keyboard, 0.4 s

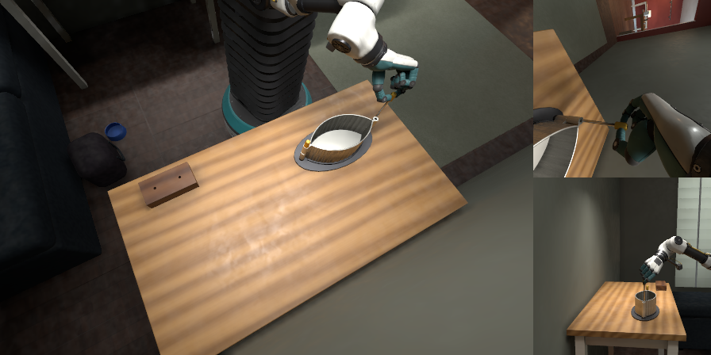R 337 517 410, 35 74 -58, 88 -6 47, 2, tips 19 34 106, 20 57 108, 7 45 63, -10 43 56, -22 42 51. Base. Camera 693, 3 93 36, 100 -3 0

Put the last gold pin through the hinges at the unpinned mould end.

> d2 f9 s3 x2
